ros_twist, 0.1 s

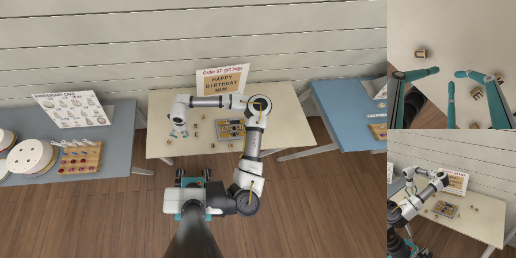R 404 81 56, -3 3 -100, 40 -92 -4, 32, tips 0 -38 200, 13 7 200, -13 8 200. Base. Camera 116 -4 920, 36 1 -93, 1 -100 0

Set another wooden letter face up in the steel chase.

twist: {linear: {x: -0.042, y: 0.155, z: -0.010}, angular: {x: -0.03, y: 0.03, z: 0.86}}
gripper: {position: 0.033}
thumb: {thumb_x: 0.000, thumb_y: 0.000, thumb_z: 0.000}
index: {index_x: 0.000, index_y: 0.000, index_z: 0.000}
middle: {middle_x: 0.000, middle_y: 0.000, middle_z: 0.000}
cmd_vel: {linear: {x: 0.000, y: 0.000}, angular: {z: 0.00}}
